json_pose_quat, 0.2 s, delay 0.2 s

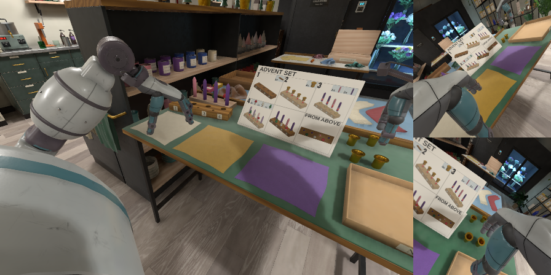R 911 186 176, 0 -1 -100, 95 31 -1, 76, tips 22 10 153, 30 105 155, 6 107 154. L 409 599 154, 0 0 -100, -100 0 0, 119, tips 21 13 152, 30 -130 154, 6 -130 154. Base. Head 58 33. Camera 224 76 453, 44 71 -55, 85 -53 0
{"right": {"position": [0.911, 0.186, 0.176], "rotation": [0.001, 0.588, 0.809, -0.005], "gripper": 0.076, "thumb": [0.022, 0.010, 0.153], "index": [0.030, 0.105, 0.155], "middle": [0.006, 0.107, 0.154]}, "left": {"position": [0.409, 0.599, 0.154], "rotation": [0.000, 0.707, -0.707, -0.001], "gripper": 0.119, "thumb": [0.021, 0.013, 0.152], "index": [0.030, -0.130, 0.154], "middle": [0.006, -0.130, 0.154]}, "base": [0.000, 0.000, 0.000], "head": [1.012, 0.576]}

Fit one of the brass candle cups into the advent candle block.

{"right": {"position": [0.956, 0.225, 0.132], "rotation": [0.004, 0.561, 0.828, 0.001], "gripper": 0.069, "thumb": [0.022, 0.015, 0.153], "index": [0.030, 0.101, 0.154], "middle": [0.006, 0.103, 0.154]}, "left": {"rotation": [0.000, 0.707, -0.707, 0.000]}}
